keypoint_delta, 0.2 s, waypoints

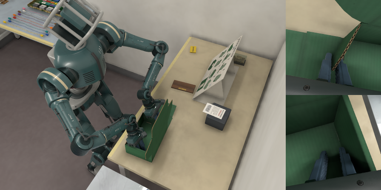R -53 1339 724, 29 87 -39, -51 -21 -84, 25. L 54 1333 918, 43 87 -25, -47 -2 -88, 10. Base. Camera 1361, -3 77 64, 100 4 0

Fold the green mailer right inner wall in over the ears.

R501508497501503508496503501 L498507496509500515499498498 B500500500
